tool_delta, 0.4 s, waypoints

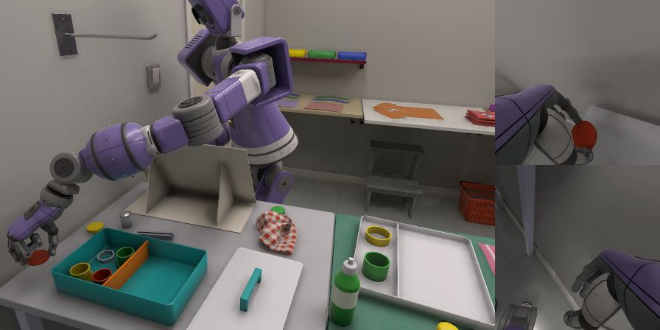R -225 704 1272, 40 91 4, -91 40 -8, 30, tips 15 24 124, 21 69 126, 4 69 125, -12 70 122. L -464 492 596, 0 100 -1, 78 0 63, 24, tips 17 -20 124, 20 -73 126, 7 -45 63, -10 -42 56. Base. Camera 1388, 1 40 92, 100 -2 0

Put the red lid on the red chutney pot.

R500500499t500500500i500500500m500499500r500500500 L442557485500500498484t506462486i500537486m500500500r500499500 B500500501
